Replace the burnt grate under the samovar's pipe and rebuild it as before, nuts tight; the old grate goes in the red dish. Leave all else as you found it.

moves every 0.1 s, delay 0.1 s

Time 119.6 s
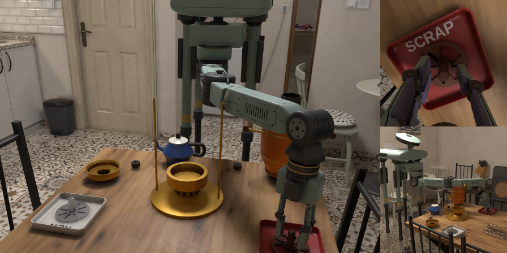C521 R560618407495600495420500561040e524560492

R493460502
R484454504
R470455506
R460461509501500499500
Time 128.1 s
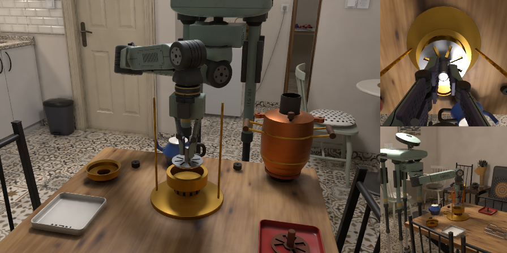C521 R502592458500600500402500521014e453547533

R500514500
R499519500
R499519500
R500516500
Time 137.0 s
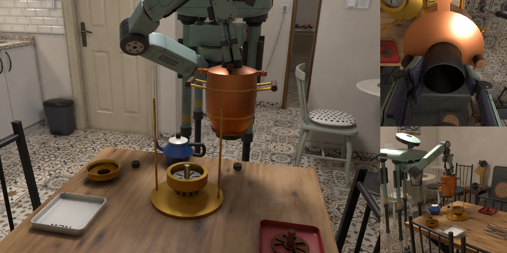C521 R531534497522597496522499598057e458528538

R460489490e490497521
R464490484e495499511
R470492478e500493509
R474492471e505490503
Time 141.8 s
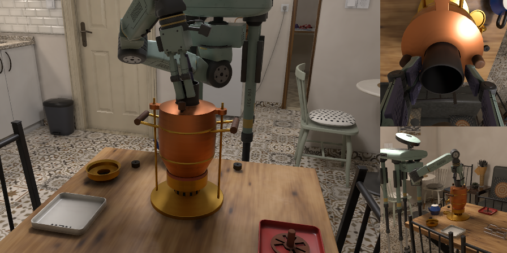C521 R502551458523597495522500598072e457536533

hold
R500494500
R500483500
R504472503500499500500
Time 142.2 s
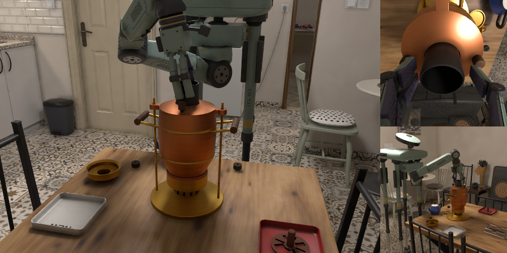C521 R502549458523597495522500598079e458534533

R509465509499497501500
R518469518499494502500
R528485529498490503500
R535497536498488503460e496494511
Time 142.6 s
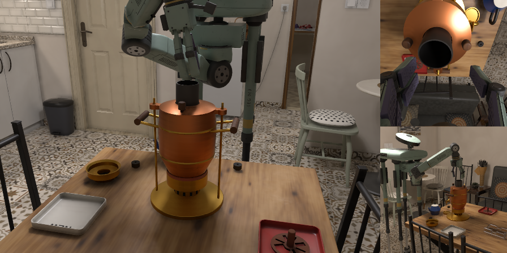C521 R508537464522597495516501599079e460528534

R537501539499488503460
R538502540499487503460
R539503539499486503462
R538508538499486503500
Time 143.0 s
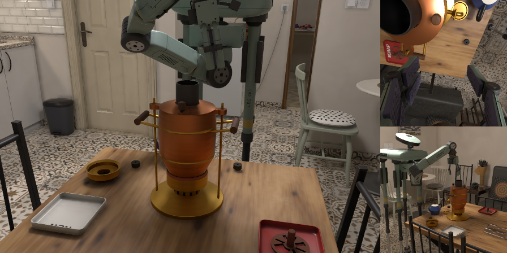C521 R521537478518598496500505600067e459526537

R536515537499485504500
R532524533499484504500
R528534529500483504500
R522543523500484503500
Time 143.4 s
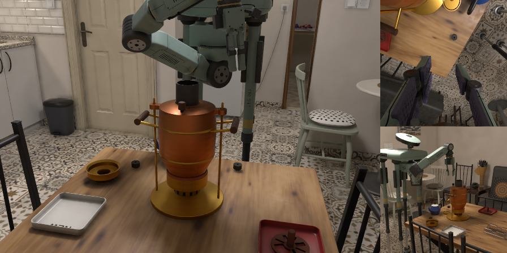C521 R537545495512599496475506597036e460528534

R515550516500485503500
R509553509500486503500
R504553503500488502500e493518498
R501554501500489502500e492510505
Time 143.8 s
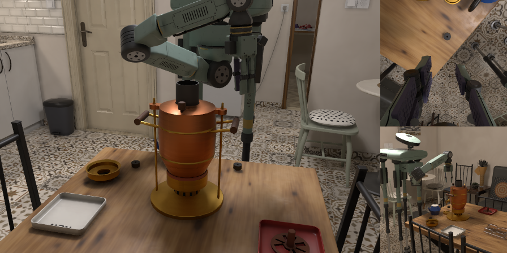C521 R543565501507600498455505589036e458537531

R499554501500489502500e493514502
R499554500500488502500
R500553500500489502500
R500552500500489503500
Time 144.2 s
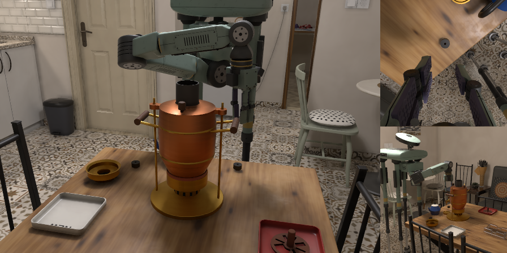C521 R543589501504600499441503580036e456545530

R500552500500489503500
R500546500500490502500
R499537500500493501500
R500522500500496501500
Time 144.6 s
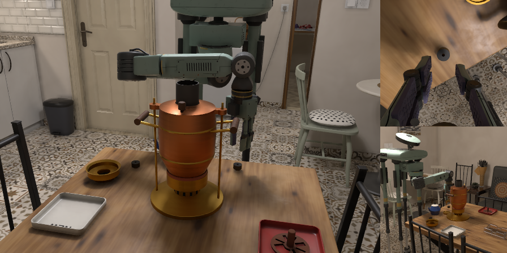C521 R543608501501600500430500572036e456552527

R500510500
R500502500499499500500
hold
hold
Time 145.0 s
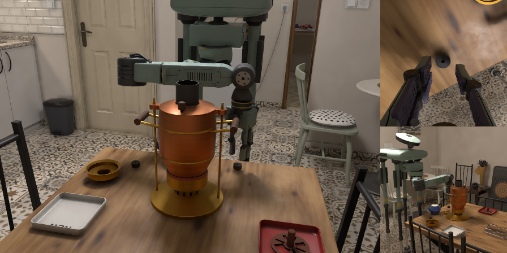C521 R543614501500600500427500569036e456555527

R500499500
hold
R500500499
R500500498
hold
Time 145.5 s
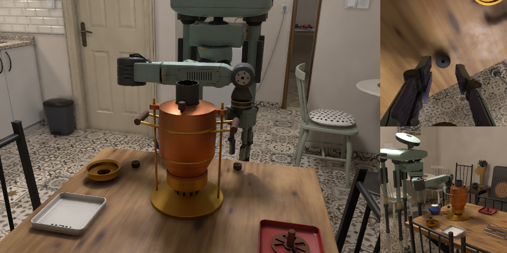C521 R543613501500600500427500569036e456555527

R500500500
hold
R500502500
R500509500
R500516500
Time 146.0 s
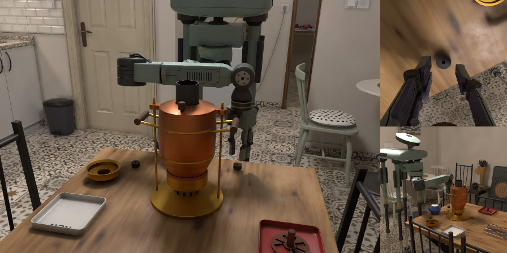C521 R543615501500600500427500569036e456556527

R500518500
R500516500
R500513500
R500511500
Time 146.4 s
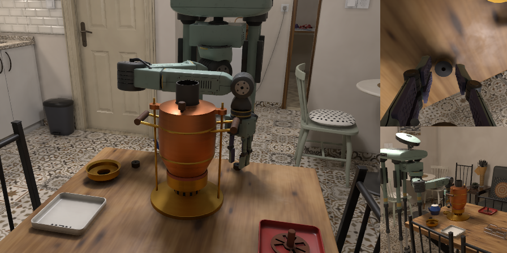C521 R543622501500600500427500569036e456559526

R500507500
hold
hold
R500499500500500500482
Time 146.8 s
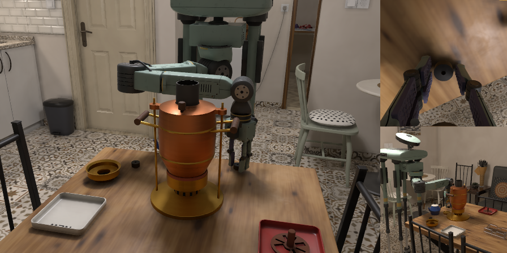C521 R543624501500600500427500569036e456560526

hold
R500500500
hold
hold
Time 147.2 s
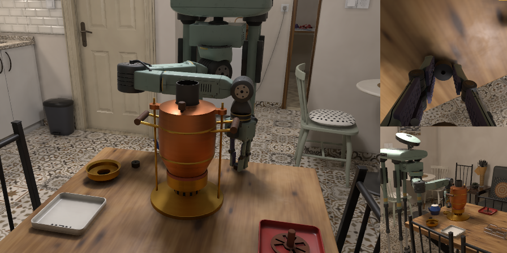C521 R543623501500600500427500569026e456560526

hold
R500499500
R500492500
R500484500
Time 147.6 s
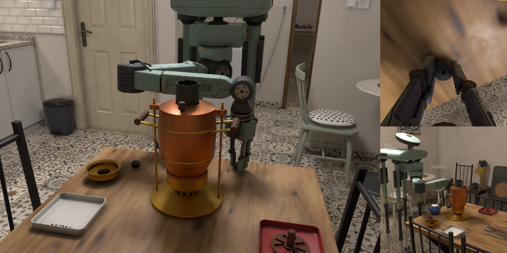C521 R543622501500600500427500569026e456559526

R500479500
R500481500
R500488499
R500496500
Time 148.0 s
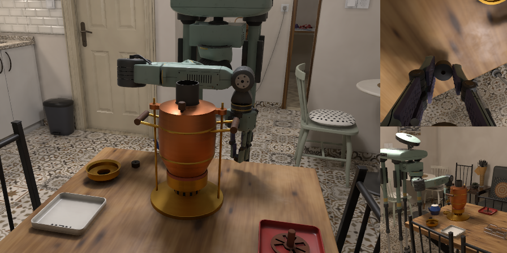C521 R543615501500600500427500569026e456555527

R500499500
hold
R500498500
R500489500500497500500
R500477500500494500500
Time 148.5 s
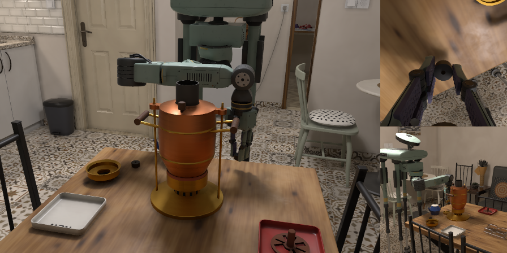C521 R543614501500600500427500569026e456555527

R500463500500491500500
R500453500500489500500
R500447500500487500500
R500446500501487501500e506470503
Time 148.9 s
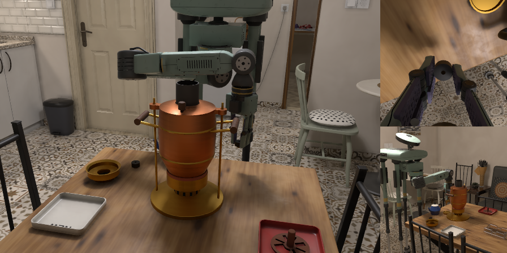C521 R543597501501600499418501557026e457547528

R500447500501487501500e508464506
R501445500500486500500e508469505
R500446499500486500500e509479500
R499446497501486500500e511482497
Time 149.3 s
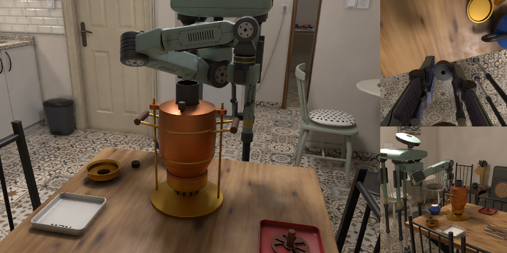C521 R543577501500600499409500543026e459537530

R497448493501486500500
R494450486500485500500e513484495
R490454477500483501500e513478500
R487462468500483501500e513481499
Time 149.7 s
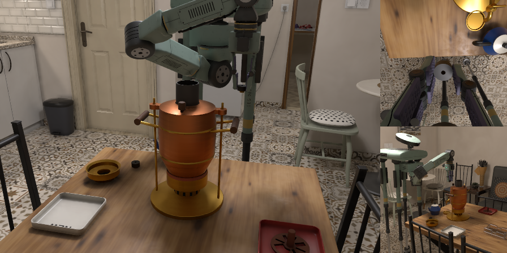C521 R541552497501600500402500519026e465527528

R483472460499484500500e512489495
R480481453499485500500e511490495
R478491450499487501500e511491495
R478497449499488501500e512494492
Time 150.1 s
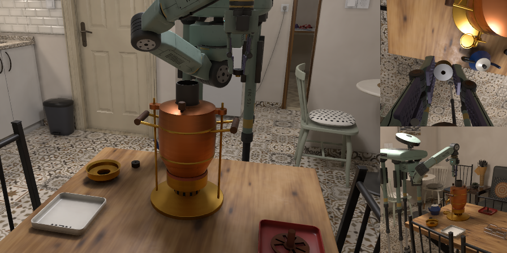C521 R534541480501600501400501496026e470522526

R478501449499489500500e513498489
R479503451499490500500e515499488
R483503460499492501500e514500489
R488502471498494501500e510500491
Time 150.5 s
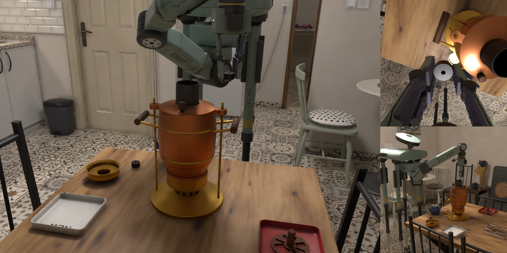C521 R526541459501600501402501481026e477522521

R493502484e504500496
R496502493
hold
hold
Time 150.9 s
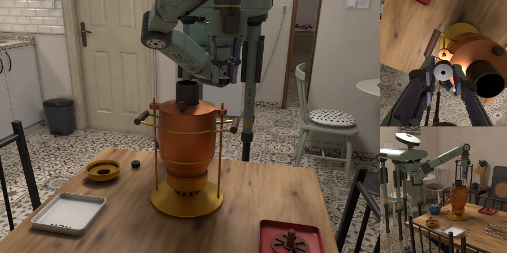C521 R523542454500600500403500477026e478522520

hold
hold
R500501500
hold
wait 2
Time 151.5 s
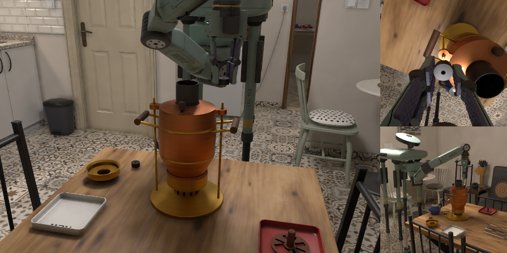C521 R523542454500600500403500477026e478522520

R501510500
R501519500
R500523499
R500521499
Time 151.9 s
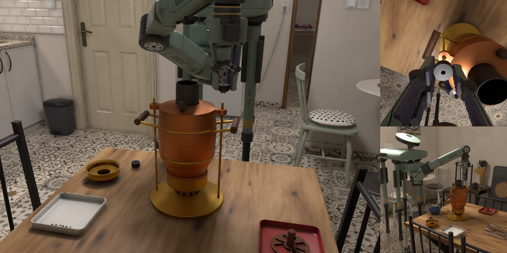C521 R524547454500600500403500477026e476524520

R500517500
R500512500
R500509500
R500509500
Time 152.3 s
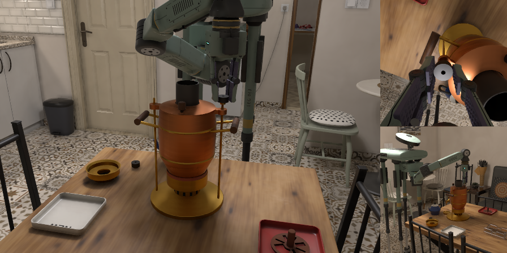C521 R523554453500600500403500477026e473528520

R500506500
hold
hold
R500501500500524500500
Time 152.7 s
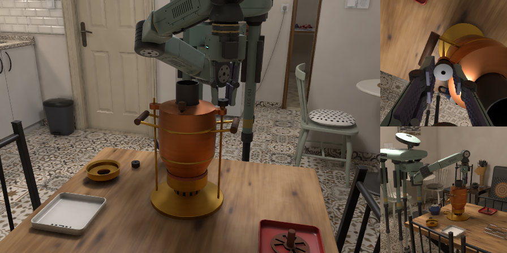C521 R523555453500600500403500477026e473529520

R500501500500549500500
R500501500500562500500
R500501500500562500500e503483509
R500501500500561500500
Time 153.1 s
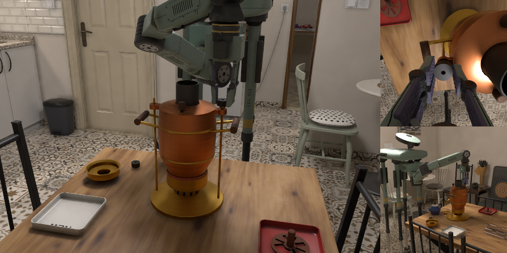C521 R523555454500600500410500543026e473525522

R500501499500561500500e501494504
R500501499500561500500e500498502
R500501499500563500500e499502500
R500501499500561500500e500500501
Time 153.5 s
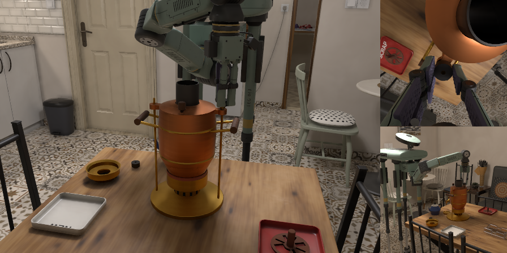C521 R523555454500600500488500599026e474521524

R500501499500562500500e499502500
R500501500500561500500e500499501
R500501500500561500500e499501500
R500501500500561500500e499503499
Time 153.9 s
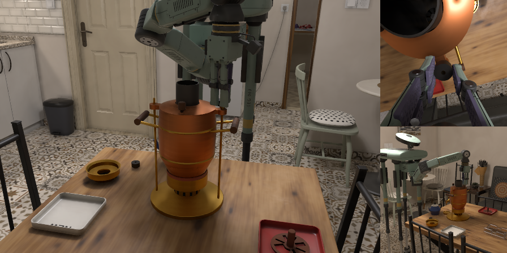C521 R524555454500600500570500572026e474521524

R500501500500562500500e499503499
R500501500500562500500e499501500
R500501500500561500500e499500500
R500501500500561500500e499500501
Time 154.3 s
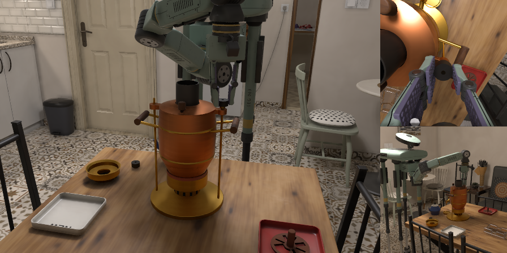C521 R524555453500600500599500490026e474521524

R500501500500561500500e500500501
R500501500500561500500e500500501
R500501500500562500500e499500501
R500501500500562500500e498503499
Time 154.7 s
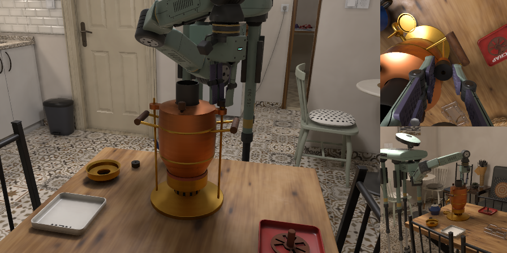C521 R523555453500600500563500423026e474521524

R500501500500562500500e499501500
R500501500500561500500
R500502500500557500511e502491506
R500501500500536500500
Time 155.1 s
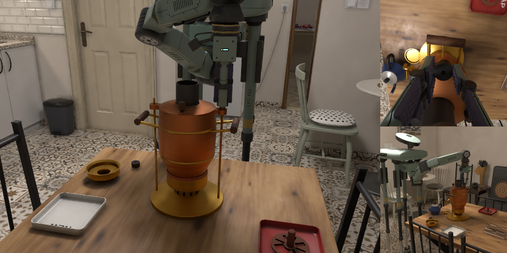C521 R523556453500600500471500404028e475519525

R500501500
hold
R500500500500496500500
R500500500500475500500e497510495
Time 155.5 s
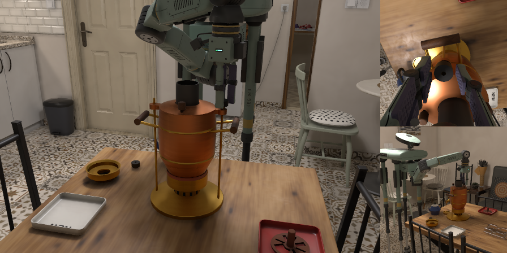C521 R523556453500600500460500408037e475519525

R500500500500453500500
R500500500500440500500
R500500500500439500500
R500500500500439500500
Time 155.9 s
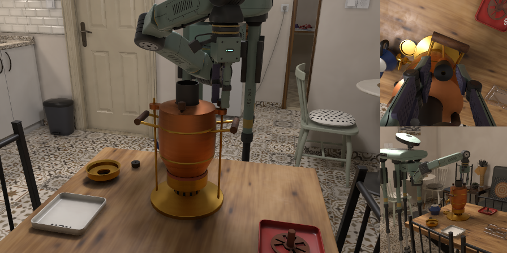C521 R523556453500600500536500407037e473525522

R500500500500439500500
R500500500500439500500
R500500500500438500500e499508496
R501500500500439500500e500503498
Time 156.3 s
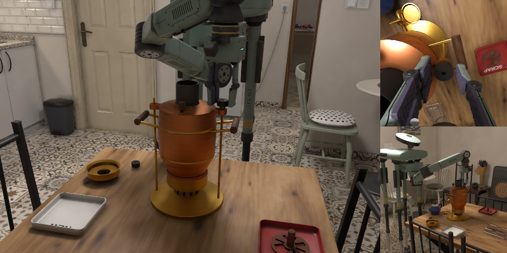C521 R523556453500600500591500458037e473529520

R500500500500437500500e500502499
R500500500500438500500e500498501
R500500500500438500500
R500500500500439500500e500499501
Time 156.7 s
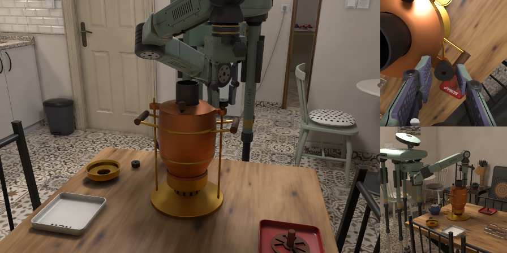C521 R523556453500600500583500556037e473530519

R500501500500439500500
R500500500500437500500e500502499
R501500500500439500500e500498502
R500500500500440500500
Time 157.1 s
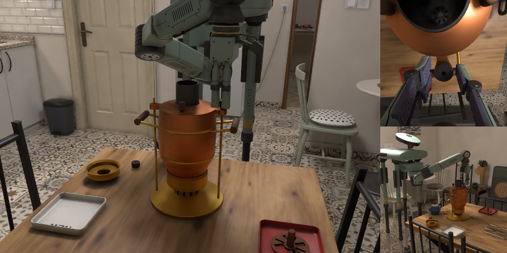C521 R524556453500600500509500600037e473530519

R500499500500439500500e500497502
R500500500500438500500
R500500500500439500500e499501500
R500501500500439500500e500499501
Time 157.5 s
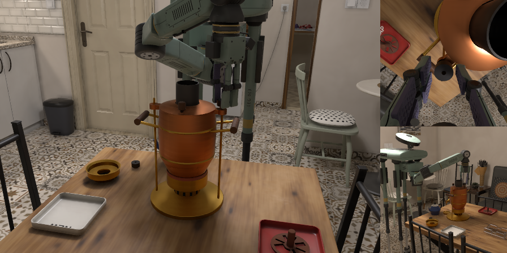C521 R524556454500600500428500569037e473531519

R500500500500439500500
R500499500500438500500e500497502
R500500500500442500500
R499500500500462500500
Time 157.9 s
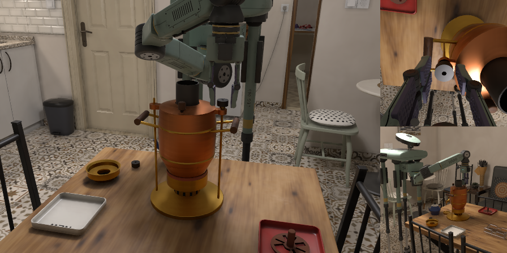C521 R523556453500600500401500489037e473530519

R500501500500486500500
hold
hold
hold
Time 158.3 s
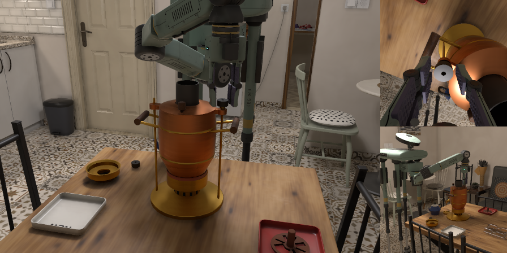C521 R523556453500600500403500477037e473531519

hold
R500500500500500500481
hold
hold
hold
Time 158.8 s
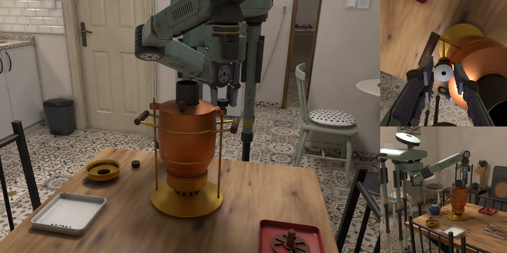C521 R523556453500600500403500477027e473531519

hold
hold
hold
hold
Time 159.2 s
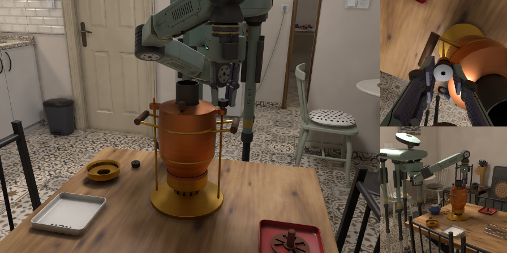C521 R523556453500600500403500477026e473531519

R500500500500513500500
R500500500500537500500
R501500500500555500500e501485508
R501500500500560500500
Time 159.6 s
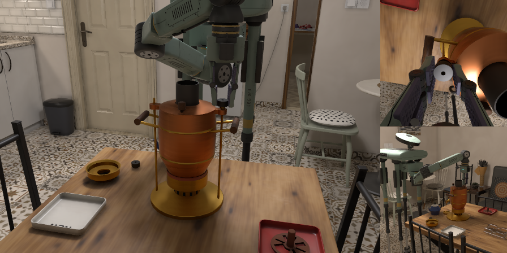C521 R523556453500600500403500522026e473528521

R501500500500561500500
R500500500500562500500
R500500500500562500500
R500500500500562500500e502494503
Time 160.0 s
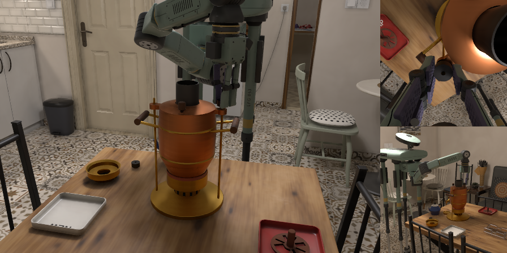C521 R523556454500600500456500590026e474521524

R500500499500561500500
R500500499500561499500e500501500
R500500499500562500500e499504498
R500500499500562500500e499503498
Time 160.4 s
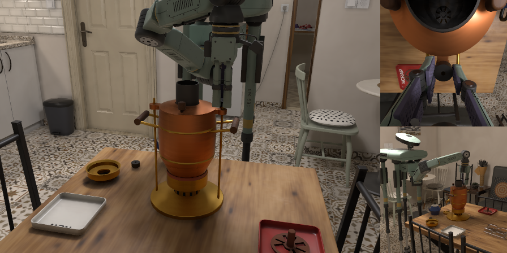C521 R523556454500600500543500590026e474521524

R500500499500561500500e499501500
R500500499500561500500e500500501
R500500499500561500500e500500501
R500500500500563500500e500499501
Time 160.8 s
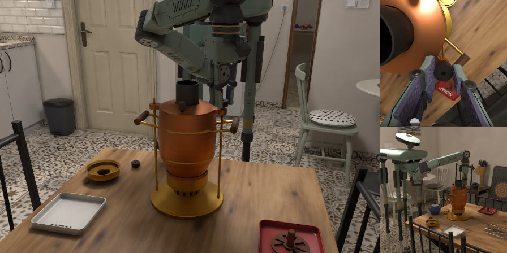C521 R524556454500600500594500535026e474521524

R500500500500563500500e499500500
R500500500500563500500e499500500
R500500500500562500500e500500500
R500500500500562500500e500499501
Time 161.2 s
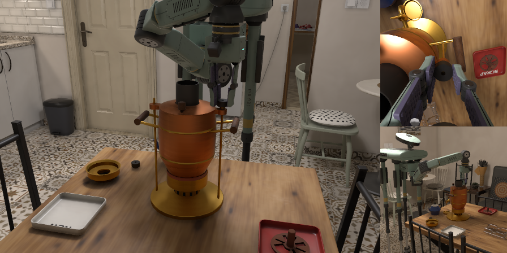C521 R524556453500600500578500438026e474521524

R500500500500561500500e499503499
R500500500500562500500e500500500
R500500500500561500500e500501500
R500500500500561500500e500498502
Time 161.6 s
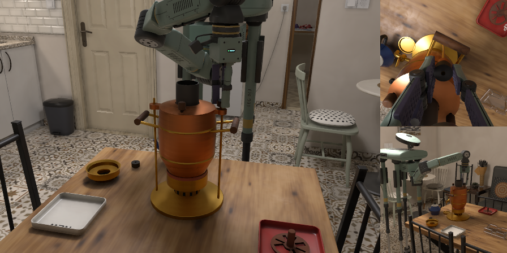C521 R523556453500600500513500401026e474521524

R500500500500549500511
R500500500500524500500
R500500500500507500500
hold
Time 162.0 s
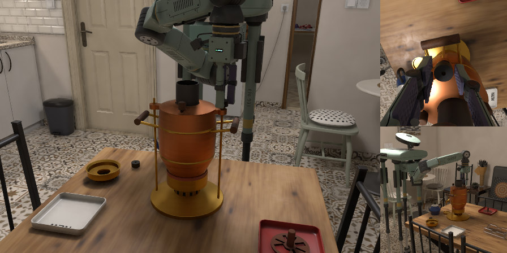C521 R524556453500600500459500409037e474520525

R500500500500486500500
R500500500500462500500
R500500500500445500500
R500500500500440500500
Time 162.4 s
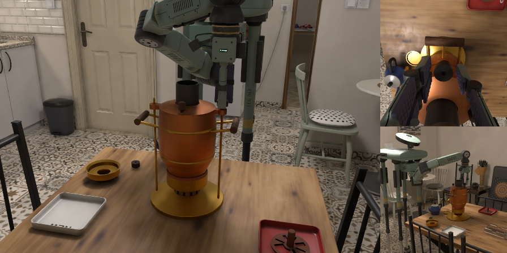C521 R523556453500600500504500400037e473523523

R500500500500439500500e497518491
R500500500500439500500
R500501500500439500500
R500500500500438500500e500505497
